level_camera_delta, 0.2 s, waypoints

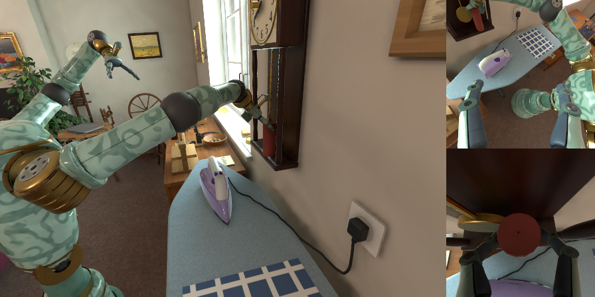R 138 239 699, 64 76 14, 21 0 -98, 42, tips 0 -28 97, 0 25 97. L -325 50 741, 56 67 -49, -52 -18 -84, 83, tips 0 50 96, 0 -49 97. Camera 1385, -3 40 91, 100 7 0

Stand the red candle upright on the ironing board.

R500500500500500500494t500505500i500497500 L500500500500500500500
